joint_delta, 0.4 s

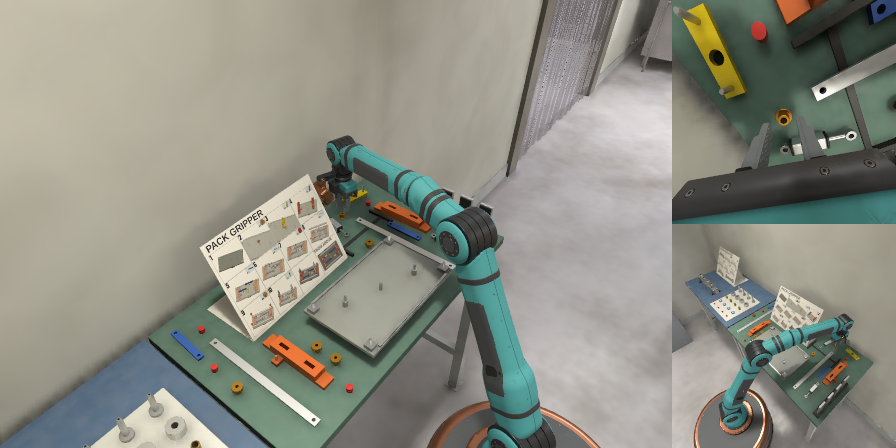R joints 17 26 71 0 82 -91, 880 -252 47, 0 0 -100, -96 27 0, 34. Base. Camera -21 850 1130, 50 -59 -63, -77 -63 -2

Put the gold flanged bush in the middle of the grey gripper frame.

R497502520495479499500 B500500500
